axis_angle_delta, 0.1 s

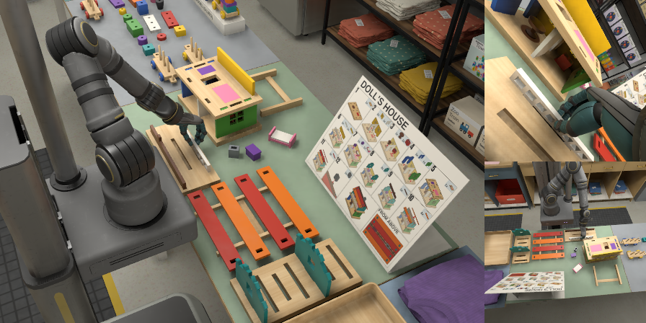R 303 245 49, -1 -14 -99, 100 0 -1, 6, tips 13 30 105, 20 48 105, 6 49 105. Base. Camera -86 -856 1103, 32 64 -70, 90 -44 0

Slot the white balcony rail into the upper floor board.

position: 0.1 0.2 3.6; gripper: 0.0; thumb: 0.0 0.6 -0.2; index: 0.0 -0.2 -0.1; middle: 0.0 -0.3 -0.1
base: 0.0 0.0 0.0
